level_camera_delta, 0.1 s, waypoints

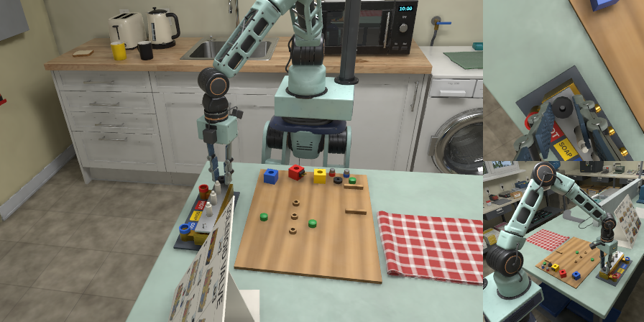R -91 622 966, 0 100 -1, 88 0 -47, 30. Base. Camera 709, -3 51 86, 100 5 0

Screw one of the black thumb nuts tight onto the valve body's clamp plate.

R501501499500495500507 B500500500
